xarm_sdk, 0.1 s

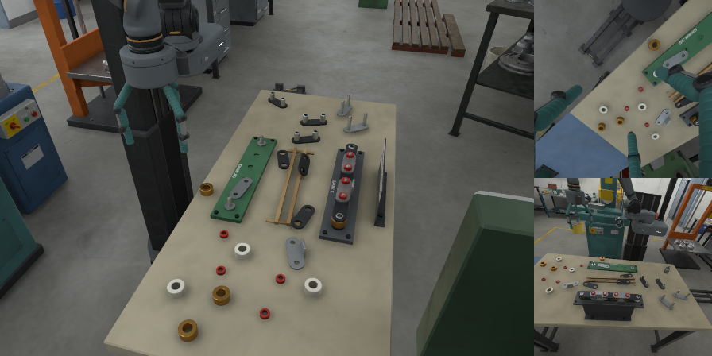R 250 -489 1122, 0 0 -100, 0 100 0, 128. Base. Camera 652 -1127 1581, -21 76 -62, 97 26 -1
arm.set_servo_cartesian([250.0, -489.4, 1122.4, -180.0, 0.0, 180.0])
arm.set_gripper_position(850)
base.move(0.0, 0.0, 0.0)

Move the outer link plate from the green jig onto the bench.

arm.set_gripper_position(584)
